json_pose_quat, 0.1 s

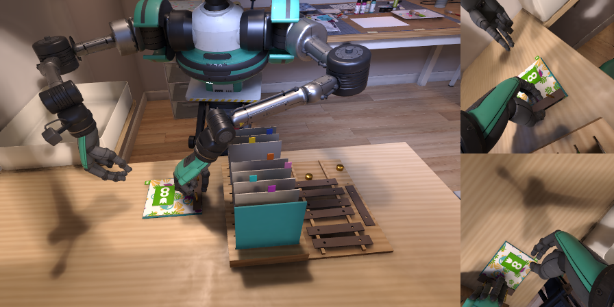R 512 -191 92, -14 73 -67, 14 -65 -74, 11, tips 15 34 124, 24 60 126, 6 60 125, -10 41 66, -22 40 59. L 492 -11 22, -3 15 -99, -18 97 15, 18, tips 15 -30 124, 24 -63 125, 7 -64 125, -10 -43 56, -22 -42 51. Base. Camera 990 154 570, -76 -11 -64, -12 99 -3
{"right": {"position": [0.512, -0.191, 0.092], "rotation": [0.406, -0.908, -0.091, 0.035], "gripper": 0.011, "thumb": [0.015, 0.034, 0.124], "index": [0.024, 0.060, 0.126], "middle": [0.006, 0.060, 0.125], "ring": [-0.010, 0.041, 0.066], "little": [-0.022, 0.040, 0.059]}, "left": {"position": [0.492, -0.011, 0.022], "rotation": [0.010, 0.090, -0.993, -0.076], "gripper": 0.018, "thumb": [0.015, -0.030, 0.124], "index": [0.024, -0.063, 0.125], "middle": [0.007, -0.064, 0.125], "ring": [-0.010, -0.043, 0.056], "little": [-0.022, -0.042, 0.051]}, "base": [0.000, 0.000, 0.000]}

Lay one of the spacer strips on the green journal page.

{"right": {"thumb": [0.016, 0.033, 0.124], "middle": [0.006, 0.059, 0.125]}, "left": {"gripper": 0.020, "index": [0.024, -0.065, 0.125], "middle": [0.007, -0.066, 0.125], "little": [-0.022, -0.042, 0.050]}}
